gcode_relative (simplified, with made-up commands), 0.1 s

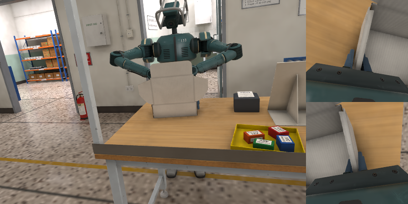R 526 -130 21, 35 1 -94, 2 -100 0, 9. L 524 101 19, 36 4 -93, 1 -100 -4, 19. Base. Camera 1680 50 414, -95 -15 -28, -13 99 -11

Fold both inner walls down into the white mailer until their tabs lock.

T1 G91 G1 X0.0 Y0.0 Z0.0 A0.0 B0.0 C0.0 S0.0
T2 G91 G1 X-0.4 Y0.8 Z-0.5 A1.6 B-0.1 C0.1 S19.5
